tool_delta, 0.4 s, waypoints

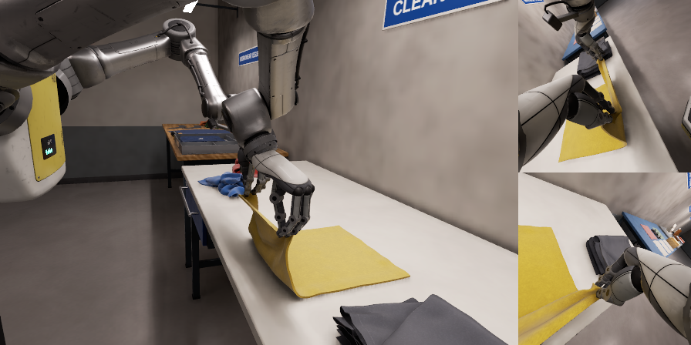R 63 246 556, -4 100 -1, 81 3 -58, 0, tips 17 40 135, 27 55 136, 8 55 136, -11 51 132. L -17 246 790, -3 100 -2, -51 0 86, 0, tips 18 -45 135, 29 -59 137, 6 -57 135, -11 -52 132. Base. Camera 1227, 1 24 97, 100 -3 0

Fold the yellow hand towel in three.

R518514543504493500500t504532486i494480491m497490494r500500500 L479499544499508518500t504469485i491522491m500508496r500500500 B500500500
